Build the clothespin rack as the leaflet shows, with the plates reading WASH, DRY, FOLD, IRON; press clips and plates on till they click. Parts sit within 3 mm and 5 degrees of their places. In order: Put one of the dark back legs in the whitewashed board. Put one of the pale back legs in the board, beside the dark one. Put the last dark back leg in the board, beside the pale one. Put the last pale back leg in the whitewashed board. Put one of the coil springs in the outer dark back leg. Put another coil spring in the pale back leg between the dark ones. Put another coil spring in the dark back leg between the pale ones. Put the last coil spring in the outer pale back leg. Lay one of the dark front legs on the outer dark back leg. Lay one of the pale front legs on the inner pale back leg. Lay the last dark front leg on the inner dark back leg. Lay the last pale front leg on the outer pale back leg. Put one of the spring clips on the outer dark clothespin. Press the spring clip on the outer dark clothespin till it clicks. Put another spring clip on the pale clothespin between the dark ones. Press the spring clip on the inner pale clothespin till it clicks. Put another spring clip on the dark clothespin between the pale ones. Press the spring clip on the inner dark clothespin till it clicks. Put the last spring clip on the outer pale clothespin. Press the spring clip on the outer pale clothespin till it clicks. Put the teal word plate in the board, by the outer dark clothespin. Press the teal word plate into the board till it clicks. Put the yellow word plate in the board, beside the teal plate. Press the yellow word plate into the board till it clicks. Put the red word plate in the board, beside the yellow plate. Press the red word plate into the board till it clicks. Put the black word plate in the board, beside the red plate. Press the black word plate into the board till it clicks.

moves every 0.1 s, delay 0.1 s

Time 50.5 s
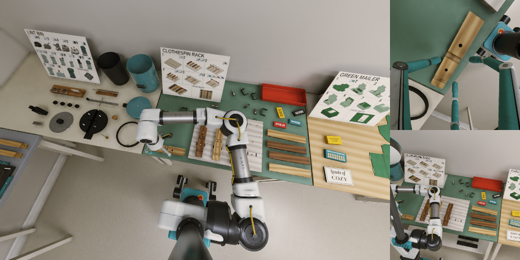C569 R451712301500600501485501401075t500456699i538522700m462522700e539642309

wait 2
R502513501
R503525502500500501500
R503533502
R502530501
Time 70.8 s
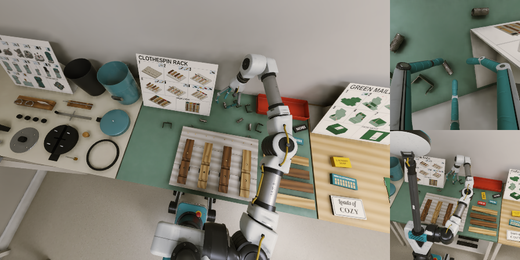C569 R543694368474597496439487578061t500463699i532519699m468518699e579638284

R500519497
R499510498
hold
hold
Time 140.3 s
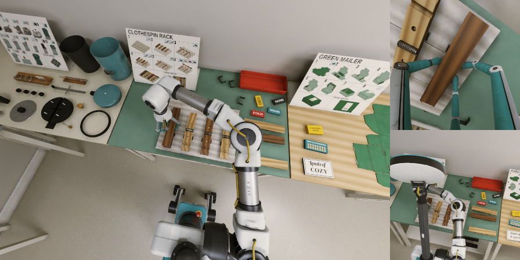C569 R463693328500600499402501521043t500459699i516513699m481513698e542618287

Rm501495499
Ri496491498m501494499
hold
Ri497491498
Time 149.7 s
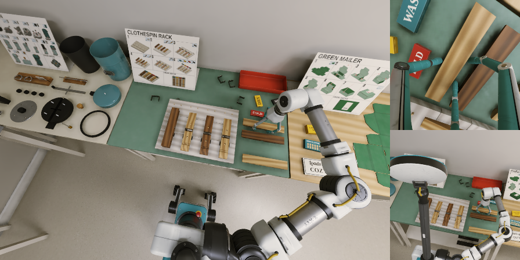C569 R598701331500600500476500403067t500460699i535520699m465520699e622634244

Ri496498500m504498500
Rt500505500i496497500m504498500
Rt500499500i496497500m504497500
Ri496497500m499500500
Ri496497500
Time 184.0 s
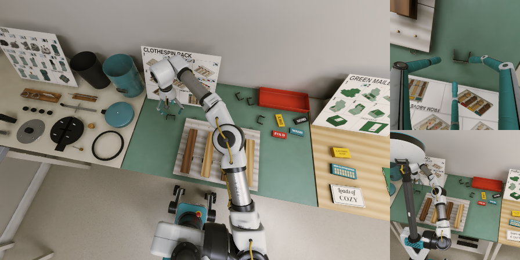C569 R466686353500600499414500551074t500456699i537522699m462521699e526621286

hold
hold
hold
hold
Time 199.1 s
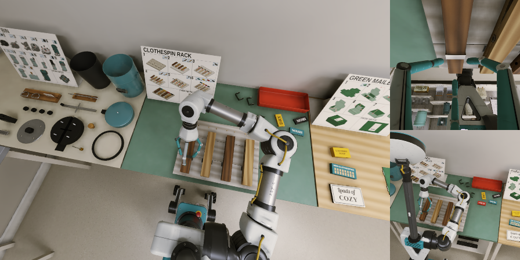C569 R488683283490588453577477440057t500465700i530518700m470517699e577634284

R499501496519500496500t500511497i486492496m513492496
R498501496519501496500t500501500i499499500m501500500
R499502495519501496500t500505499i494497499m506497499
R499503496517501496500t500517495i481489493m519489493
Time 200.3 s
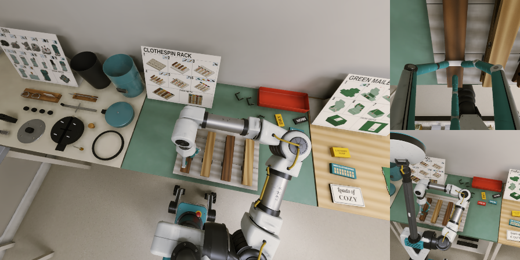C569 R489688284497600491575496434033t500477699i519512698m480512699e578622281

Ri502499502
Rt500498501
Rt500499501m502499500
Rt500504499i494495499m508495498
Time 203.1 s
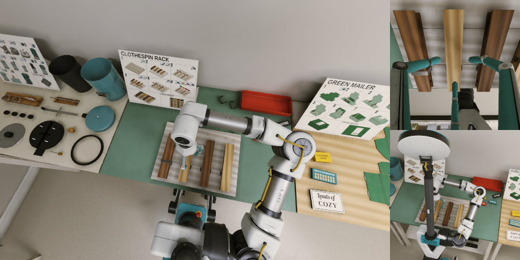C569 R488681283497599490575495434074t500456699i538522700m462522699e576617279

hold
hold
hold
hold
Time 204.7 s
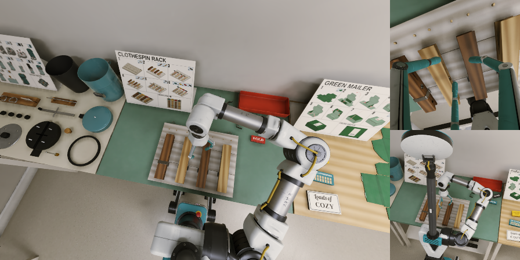C569 R505682295498600492544493410074t500456699i538522700m462522699e590618273

R564503549502547496500
R564503549503547496500
R565503549503547496500
R565503549503547496500
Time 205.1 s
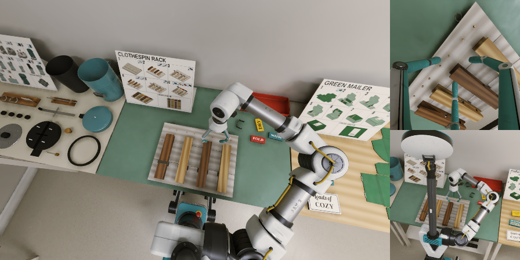C569 R526683312498600494492494400074t500456699i538522700m462522699e600619266

R564503549503547497500
R563504547503546497500
R559505544503543498500
R548511536502535498500
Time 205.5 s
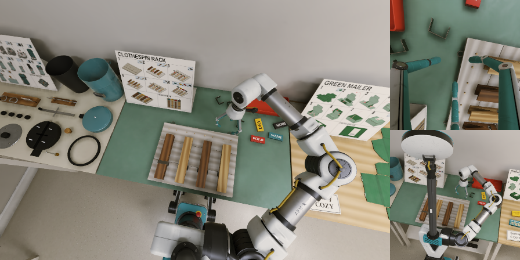C569 R547685328499600497443497418074t500456699i538522700m462522699e605620262

R534515526502525499500e503507500
R519514514502514499500
R508508506
R501502501501502499500
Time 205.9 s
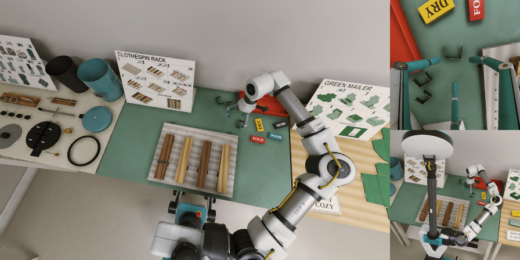C569 R561690338500600499419499442074t500456699i538522700m462522699e606622261

hold
hold
hold
R499511499
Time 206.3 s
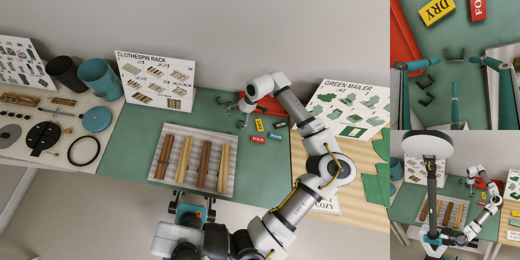C569 R561690338500600500418500443074t500456699i538522700m462522699e606622261

R499523500
R499531500
R500529499
R499519499
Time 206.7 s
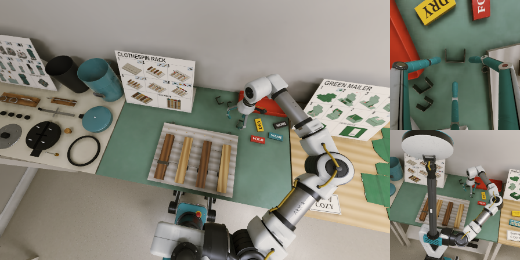C569 R561696338500600500418500443074t500456699i538522700m462522699e606624262

hold
hold
hold
hold
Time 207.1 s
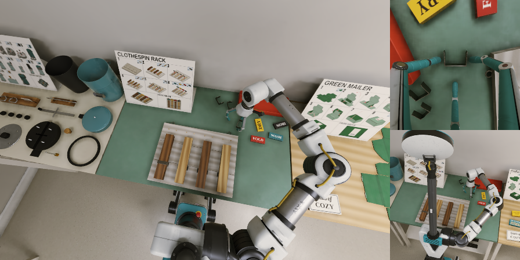C569 R561701338500600500418500443074t500456699i538522700m462522699e607627262

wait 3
R500498499
hold
hold
Rt500505500i496498500m504498500
hold
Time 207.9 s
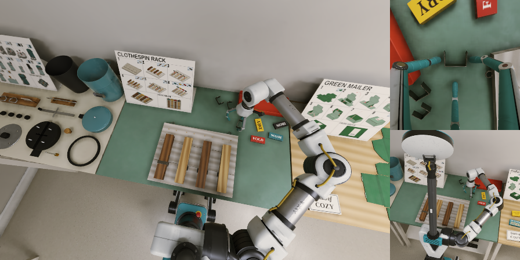C569 R561701338500600500418500443074t500456699i538522700m462522699e607627262

Rt500505500i496497500m504498500
Rt500505500i495497500m504498500
Rm504498500
Rt500505500i495498500m504497500
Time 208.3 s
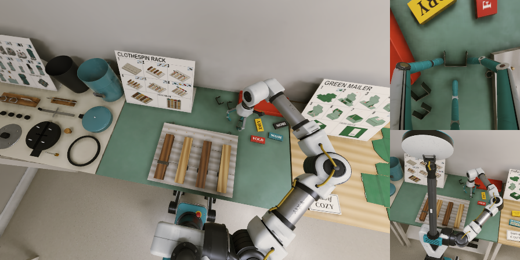C569 R561701338500600500418500443060t500464699i531518700m468519699e607627262

Rt500505500i495497500m504497500
Rt500499500i500499500m504497500
Rm504498500
Rm504498500
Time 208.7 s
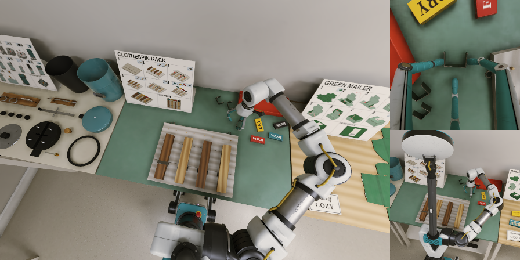C569 R561701338500600500418500443056t500465699i530518700m473516699e607627262

Rm504498500
Rm504498500
Rm504498500
Rm504498500
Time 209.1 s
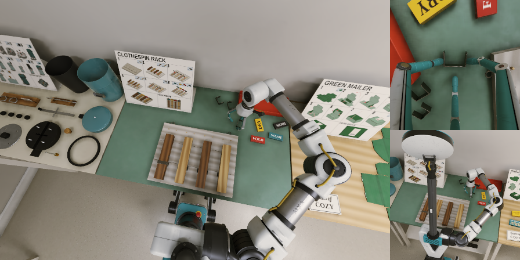C569 R561701338500600500418500443053t500464699i531518700m477513699e607627262

Rm504498500
Rm504498500
Rm504498500
Rm504498500
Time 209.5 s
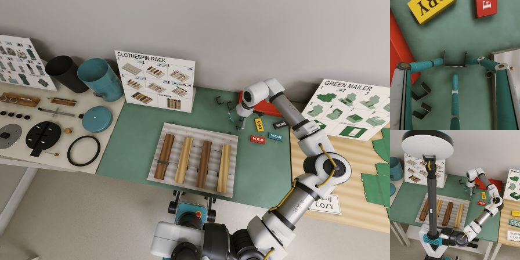C569 R561701338500600500418500443049t500464699i531518700m482510699e607627262

Rm504498500
Rm504498500
Rm504497500
Rm504497500
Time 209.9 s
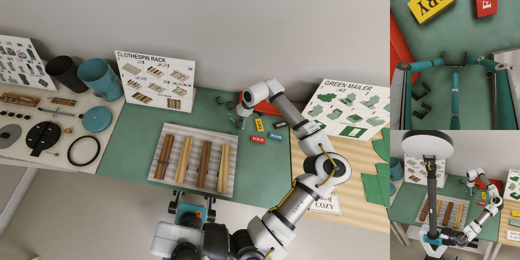C569 R561701338500600500418500443045t500464699i531518700m487508699e607627262

Rm504497500
Rm504498500
Rm504498500
Rm504498500
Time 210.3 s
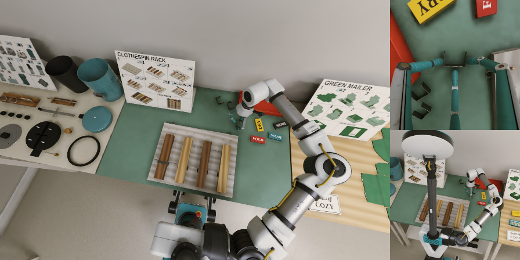C569 R561701338500600500418500443041t500464699i531518700m492504699e607627262

Rm504498500
Ri499499499m501500500
Rt500505499i493496498m504498498
Rt500509498i488493497m508495495
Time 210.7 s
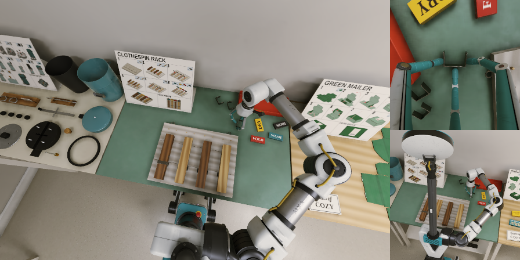C569 R561701338500600500418500443038t500464699i530518699m496503699e607627262

Rt500512498i486491497m511493495
Ri488490497m508495496
Rt500511498i488489497m507496497
Ri489488497
hold
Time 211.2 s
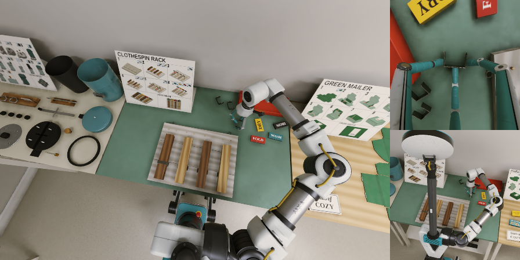C569 R561701338500600500418500443032t500466699i527518699m501500696e607627262

hold
R499484499
R498467499
R496447497500498501500i489487496
R491437492498494501500
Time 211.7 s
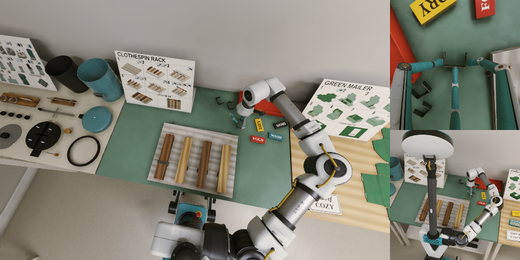C569 R561697338500600500418500443033t500466699i528518699m501500696e607625261

R477442481494485502500
R462455469490474503500e483483508
R449472459486466506500
R443486454485462508500
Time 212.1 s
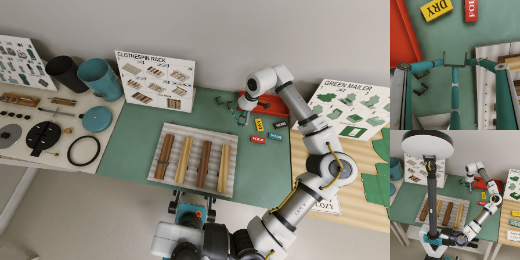C569 R555679334498600495427495432033t500466699i528517699m502499696e603619262

R441495451484460510500i489487497m505497498
R441499451485460512500
R441500450485460514500
R441500450485461516500e481508517
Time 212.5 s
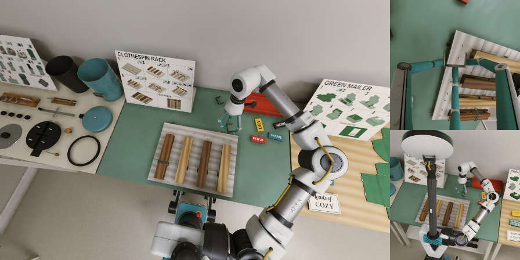C569 R537676318495597477463477410034t500466699i529517699m502499696e598619267

R441500450485462518500e479509518
R440500451486463520500e478512519
R440501451486464522500e478522521
R441501451487464523500
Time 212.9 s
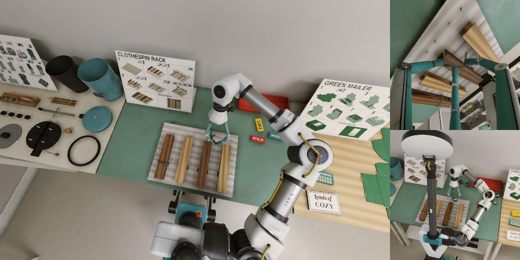C569 R518676301491591459510460409034t500466699i529517699m502499696e592622273

R441501450487465525500
R441501450488467526500
R444502453488470526500
R450504458489474525500
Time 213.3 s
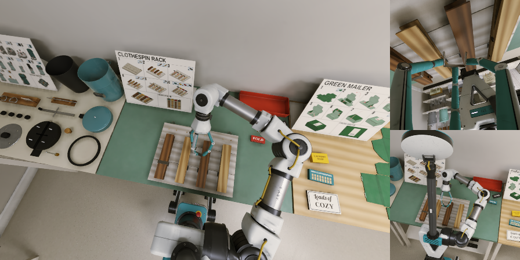C569 R499676284488581442555457428034t500466699i529516699m502499696e583631281

R462509468492481520500i488486496m504498498
R474514478495488514500
R486512488497494508500
hold
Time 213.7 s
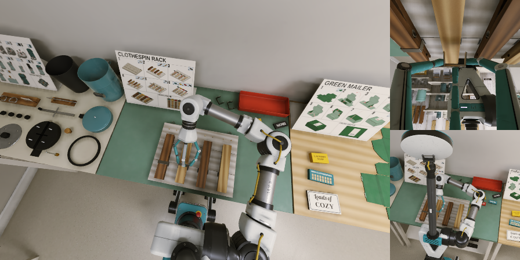C569 R485679272485571431580468450034t500466699i529516699m502499696e575644286

R497502497
Ri488487496m503498499
hold
hold
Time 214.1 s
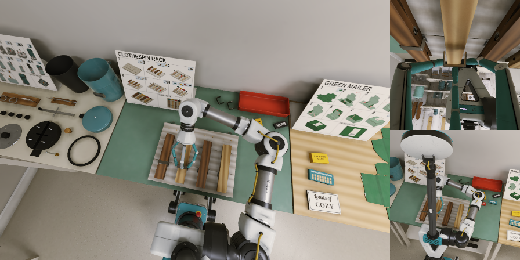C569 R483680271485570430582469451034t500466699i529516699m502500696e575645286

hold
hold
R500500499
hold
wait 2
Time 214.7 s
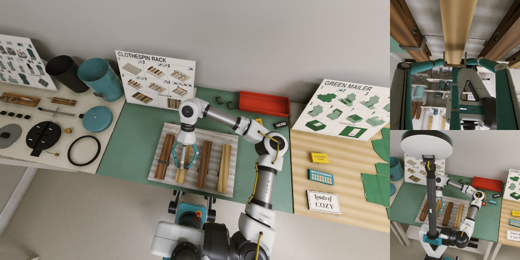C569 R484680271485570430581469451034t500466699i529516699m502500697e576645286

hold
R498500499501499500500t501508499i490490497m499499500
R497501499502499501500t500506499i492492498m498500501
R497505499t500505499i493493498m497501501
R498508499t500504500i495494499
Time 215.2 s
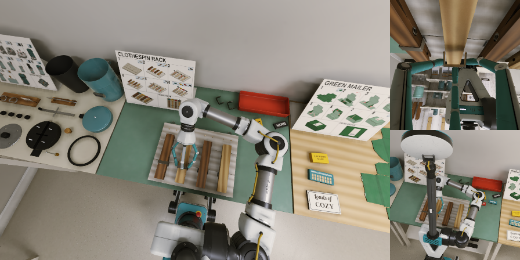C569 R484681271485570431582470451033t500466699i529517699m501500697e575645286

R499511499i495495499m500500499
R499512499t500503500i496496499m500500499
R499512499m499500500
R499512499i497496499m499501501
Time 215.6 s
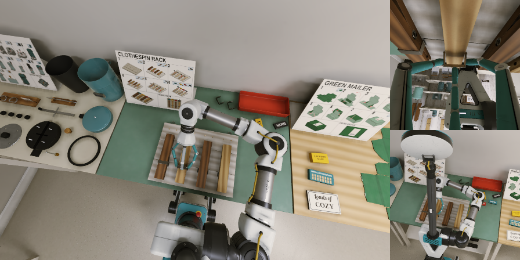C569 R483684271485571431582471451033t500465699i529517699m500500697e576646286

R499510499
R499509499
R499506499
R499505500t500503499m499500500
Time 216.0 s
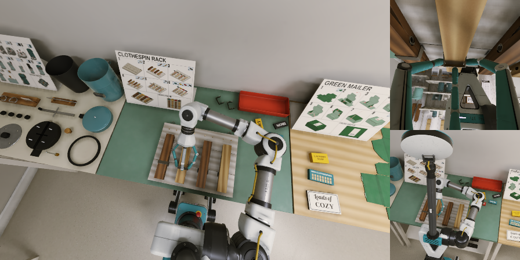C569 R483688270485571431582471451034t500465699i529517699m499501698e576649286

R499504500e503500499
Ri498496500
hold
R499500499
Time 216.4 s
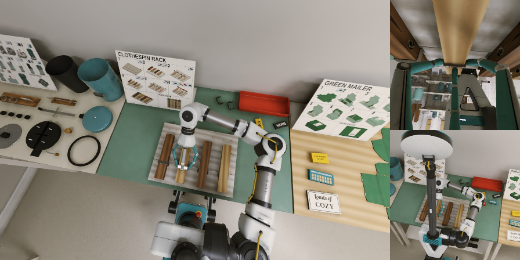C569 R483689271484571431582471451034t500465699i528518699m498501698e576649286

hold
hold
Rt500501500i499498500
Rt500501500i499500500
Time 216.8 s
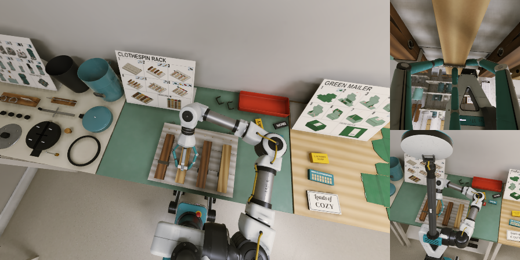C569 R483689271484571431582471451035t500465699i528518700m498501698e576648286

Rt500499500i501500500m499501500
Rt500498500i502501500m498501500
Rt500497500i503501500m497501500
Rt500497500i503501500m497502500
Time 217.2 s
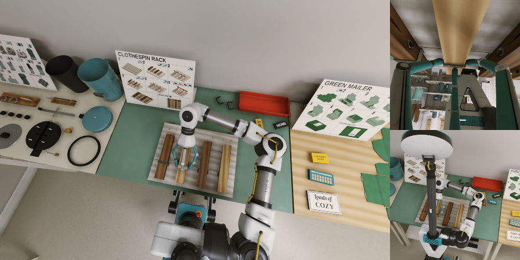C569 R483689271485571431582471451037t500463699i529519700m497502698e576648286

Rt500492500i507503500m488507501
Rt500491500i508503500m481511501
Rt500495500i505502500m479512501
Rt500500501i501500500m481511501
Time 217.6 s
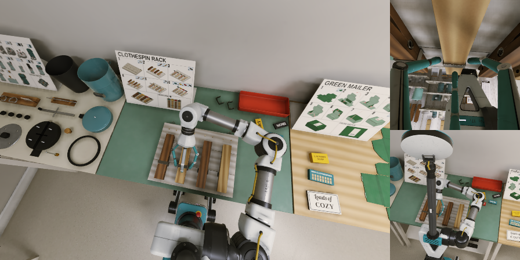C569 R483689270485571431582471451057t500455699i536521700m485508699e576648286

Rt500503501i498498500
Rt500504500m493504500
Rt500504500
Rt500503500m499501500
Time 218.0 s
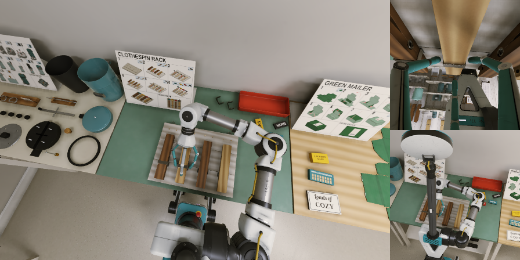C569 R483689270485571431582471451070t500456700i536521700m466519700e576648286

Rt500502500
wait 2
R498491498504501499500
R498482497508501498500
R497476496516502496500
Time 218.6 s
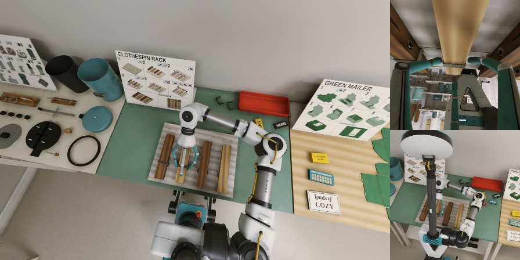C569 R483689270485571432582471451069t500459700i536520700m465520700e576648286

R497478495521502494500
R497485496518502495500
hold
hold
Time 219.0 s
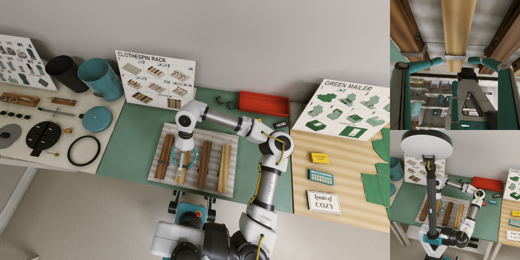C569 R483683271487584447580477444069t500459700i536520700m465520700e577636285

hold
hold
hold
R499499498505500498500t500506500i495497500m505497500
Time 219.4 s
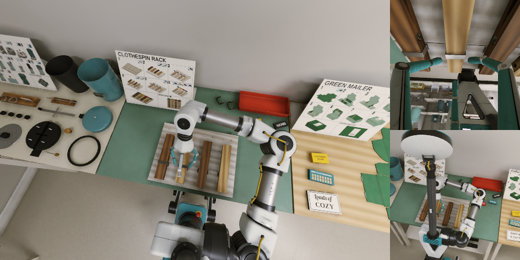C569 R483683271488586450579478443069t500459700i536520700m465520700e577635285

R499500497510501496500t500512500i490495500m510494500
R498500496516501495500t500512500i489494500m511494500
R498500495518502495500t500511500i489494500m510494500
R498501496519502495500t500511497i486492496m513492496
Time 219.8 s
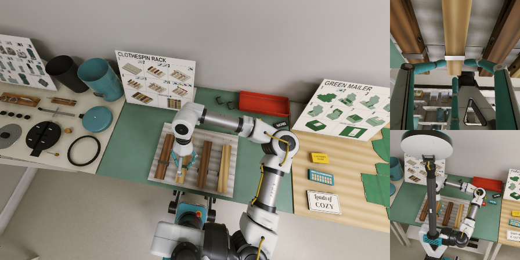C569 R483684271491591460578481440045t500472700i525515700m475514700e576631284

R498501496519502495500t500502500i499499500m501499500
R498502496518501495500t500499501i501500501m499501501
R498503495516501495500m497502502
R498504496513501496500
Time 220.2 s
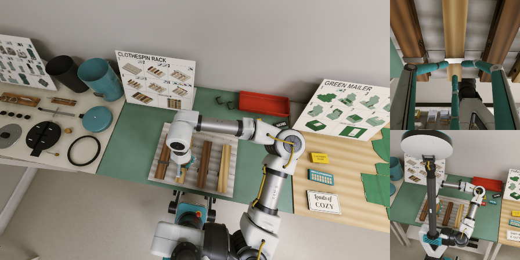C569 R483685271496598482576491435035t500476700i521512700m479512700e574620282

R499506497509501498500
R499508499e501496498
R499510499
R499509499
